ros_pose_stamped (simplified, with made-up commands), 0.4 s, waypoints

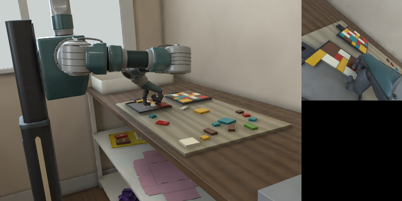R 438 110 27, 0 5 -100, 100 0 0, 12, tips 18 28 107, 17 66 108, 7 43 72, -10 40 63, -21 39 57. Base. Camera -97 -1101 400, 38 89 -25, 91 -41 -7
pose: {position: {x: 0.4384, y: 0.1103, z: 0.0268}, orientation: {x: -0.707, y: -0.706, z: -0.019, w: 0.017}}
gripper: {position: 0.0117}
thumb: {thumb_x: 0.0178, thumb_y: 0.0276, thumb_z: 0.1068}
index: {index_x: 0.0174, index_y: 0.0660, index_z: 0.1077}
middle: {middle_x: 0.0066, middle_y: 0.0427, middle_z: 0.0721}
ring: {ring_x: -0.0099, ring_y: 0.0403, ring_z: 0.0626}
little: {little_x: -0.0214, little_y: 0.0392, little_z: 0.0568}
base: {forward: 0.0000, left: 0.0000, turn_left: 0.000}

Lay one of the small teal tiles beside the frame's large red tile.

pose: {position: {x: 0.4374, y: 0.1097, z: 0.0335}, orientation: {x: -0.707, y: -0.706, z: -0.019, w: 0.017}}
gripper: {position: 0.0149}
thumb: {thumb_x: 0.0168, thumb_y: 0.0257, thumb_z: 0.1058}
index: {index_x: 0.0174, index_y: 0.0680, index_z: 0.1076}
middle: {middle_x: 0.0066, middle_y: 0.0432, middle_z: 0.0736}
ring: {ring_x: -0.0099, ring_y: 0.0402, ring_z: 0.0663}
little: {little_x: -0.0207, little_y: 0.0390, little_z: 0.0600}
base: {forward: -0.0001, left: -0.0002, turn_left: 0.000}
